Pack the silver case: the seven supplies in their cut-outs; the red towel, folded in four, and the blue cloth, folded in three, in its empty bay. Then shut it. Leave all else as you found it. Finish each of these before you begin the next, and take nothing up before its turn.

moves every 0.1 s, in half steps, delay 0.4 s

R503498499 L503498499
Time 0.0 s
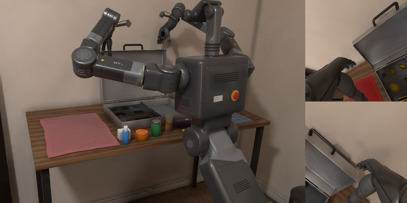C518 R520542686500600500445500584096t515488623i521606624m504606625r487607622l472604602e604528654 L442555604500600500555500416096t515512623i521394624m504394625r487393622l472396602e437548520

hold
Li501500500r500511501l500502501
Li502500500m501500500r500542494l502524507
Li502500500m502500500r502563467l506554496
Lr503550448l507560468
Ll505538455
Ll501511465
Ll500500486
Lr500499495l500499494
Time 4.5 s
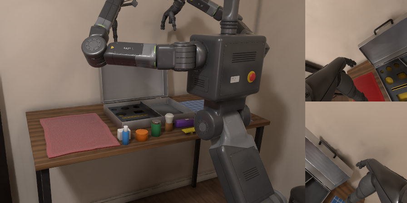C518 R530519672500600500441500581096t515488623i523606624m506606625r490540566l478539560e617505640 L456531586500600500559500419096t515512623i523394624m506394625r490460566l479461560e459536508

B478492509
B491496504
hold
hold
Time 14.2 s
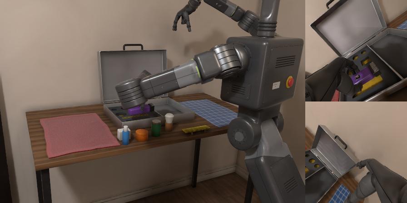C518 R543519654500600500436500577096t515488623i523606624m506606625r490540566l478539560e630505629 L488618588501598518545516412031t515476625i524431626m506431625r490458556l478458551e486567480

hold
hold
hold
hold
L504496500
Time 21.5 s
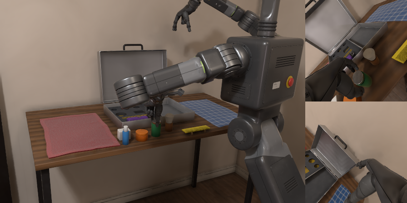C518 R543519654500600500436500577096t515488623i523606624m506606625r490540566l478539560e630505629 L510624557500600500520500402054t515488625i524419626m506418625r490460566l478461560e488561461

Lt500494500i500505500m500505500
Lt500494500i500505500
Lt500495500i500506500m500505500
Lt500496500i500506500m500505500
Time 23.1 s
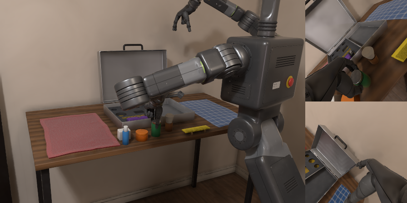C518 R543519654500600500436500577096t515488623i523606624m506606625r490540566l478539560e630505629 L510625557500600500520500402039t515481624i524426626m506428625r490460562l479461556e488561461

L470432557500488500500e484488550
L460454581500484500500
L451476594500482500500r499499498l500499498
L450490598500482500500
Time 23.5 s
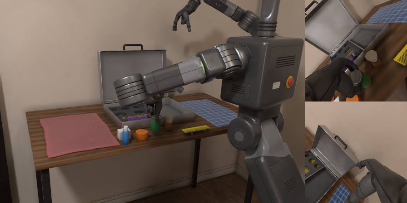C518 R543519654500600500436500577096t515488623i523606624m506606625r490540566l478539560e630505629 L508616560500600500522500402039t515481624i524426626m506428625r491460559l479460554e486557462

L447494599500480500500
L448496597501480503500t502485497r500498499
L448496597501480503500e508506595
L450496598501480503500e512500595
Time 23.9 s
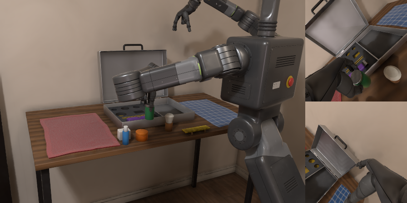C518 R543519654500600500436500577096t515488623i523606624m506606625r490540566l478539560e630505629 L498610578500600500533500406039t515481624i524426626m506428625r490459556l478459551e484560479

L447496599502480501500e518498596
L447498599502480501500
L446498596501480503500
L449498595501482503500
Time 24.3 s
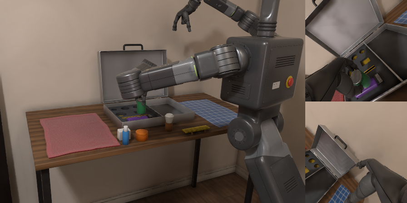C518 R543519654500600500436500577096t515488623i523606624m506606625r490540566l478539560e630505629 L487610598500600499546499411039t515481624i524426626m506428625r490457556l478458551e486561498

L447496588501482503500
L447498579501482503500
L451504561503486503500
L460516541503490503500
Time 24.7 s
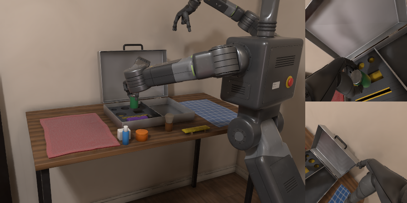C518 R543519654500600500436500577096t515488623i523606624m506606625r490540566l478539560e630505629 L476610618501600499557499418039t515481624i524426626m506428625r490457556l478458551e492560518

L473526521501494503500
L489528506
L496520498
hold
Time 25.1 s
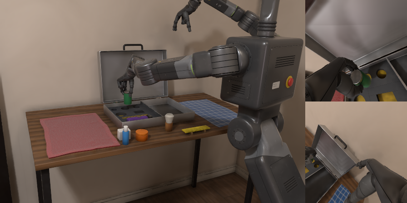C518 R543519654500600500436500577096t515488623i523606624m506606625r490540566l478539560e630505629 L467611631500600500565500424039t515481624i524426626m506428625r490457556l478458551e503557536

hold
hold
hold
hold
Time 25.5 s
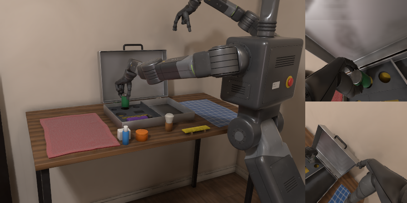C518 R543519654500600500436500577096t515488623i523606624m506606625r490540566l478539560e630505629 L465615633500600500566500425039t515481624i524426626m506428625r490457556l478458551e506558540

hold
L500496496
hold
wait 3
L502502496503498499500
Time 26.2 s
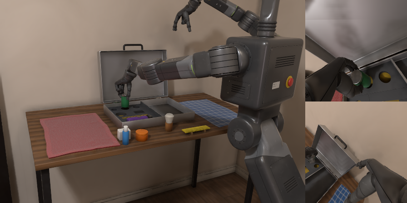C518 R543519654500600500436500577096t515488623i523606624m506606625r490540566l478539560e630505629 L465616633499600500566500425039t515481624i524426626m506428625r490457556l478458551e506558539

L500506496503498497500
L500508496
L500508496502500496500
L502508496
L502508496
L503508497
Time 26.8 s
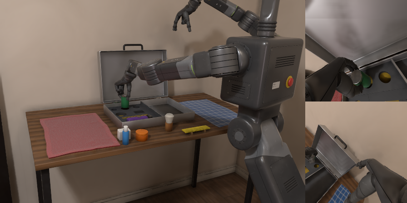C518 R543519654500600500436500577096t515488623i523606624m506606625r490540566l478539560e630505629 L464617632501600501567500426039t515481624i524426626m506428625r490457556l478458551e506559539

L502510496
L502510496
L502510496
L502510496
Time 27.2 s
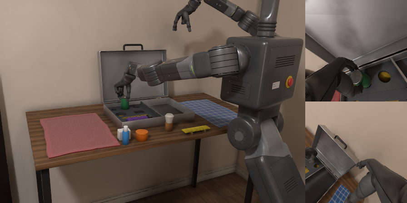C518 R543519654500600500436500577096t515488623i523606624m506606625r490540566l478539560e630505629 L465619632502600501567500425039t515481624i524426626m506428625r490457556l478458551e507560539

L502508496
L503508497
L502506496
hold
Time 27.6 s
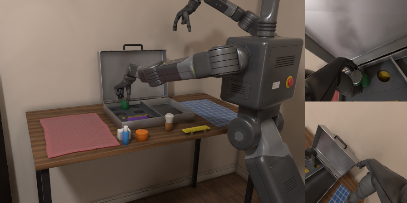C518 R543519654500600500436500577096t515488623i523606624m506606625r490540566l478539560e630505629 L465622632502600501567500426039t515481624i524426626m506428625r490457556l478458551e508561540

hold
hold
Lt501488498i500507499m499504499
L502500496t500495500i500503500m500502500
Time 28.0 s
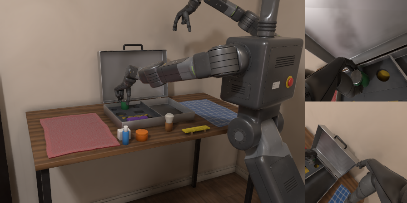C518 R543519654500600500436500577096t515488623i523606624m506606625r490540566l478539560e630505629 L465624632502600502567500425039t515481624i524426625m506428625r490457556l478458551e509562541

Lt500501500i500499500m500499500
Lt500501500i499499500
Lt500501500i499498500m500498500
Lt500502500i500498500m500497500
Lt500504500i500496500m500496500
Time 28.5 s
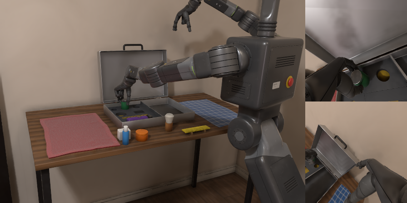C518 R543519654500600500436500577096t515488623i523606624m506606625r490540566l478539560e630505629 L465624632502600502567500425041t515482624i524426626m506428625r490457556l478458551e509562541

hold
Lt500501500m500496500r500502504l500501504
Lr500501503l500501503
Lr500502506l501502506
